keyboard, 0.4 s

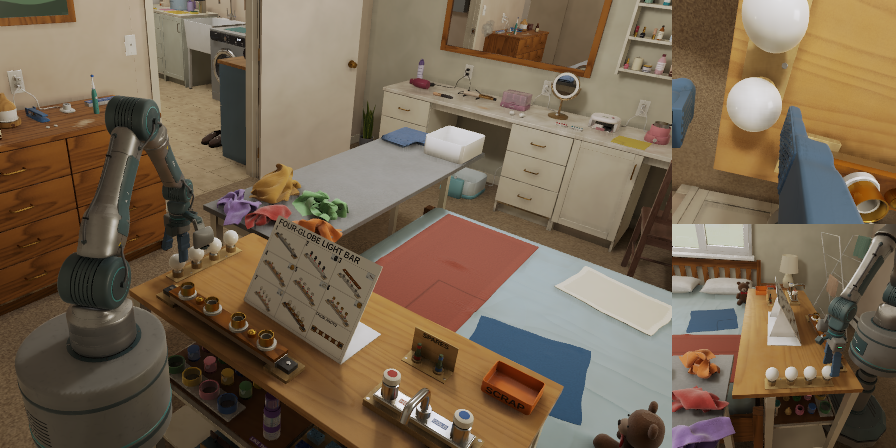R -442 973 1549, 0 100 0, 78 0 -62, 73. Base. Camera 1863, 3 46 89, 100 -7 0

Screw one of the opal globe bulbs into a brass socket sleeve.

> d1 f28
